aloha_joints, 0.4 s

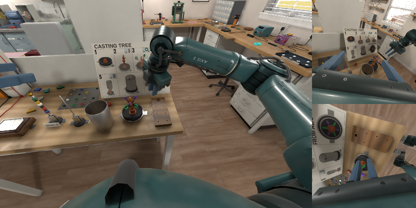R joints 85 31 -73 103 -103 94 135, 491 -86 165, 26 10 -96, -88 -39 -28, 19. L joints 29 36 24 124 -97 89 -11, 452 277 313, 70 -65 -29, -68 -73 2, 110. Torso joints 411. Base. Camera 109 -17 462, 70 -15 -70, -21 -98 0
[0.501, 0.621, 0.412, 2.162, -1.700, 1.554, -0.184, 1.00, 1.483, 0.548, -1.272, 1.803, -1.806, 1.648, 2.361, 0.17, 0.411, 0.000, 0.000, 0.000]

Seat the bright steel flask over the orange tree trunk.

[0.501, 0.622, 0.412, 2.162, -1.701, 1.554, -0.183, 1.00, 1.448, 0.847, -1.262, 2.205, -2.009, 1.600, 2.470, 0.17, 0.411, 0.000, 0.000, 0.000]
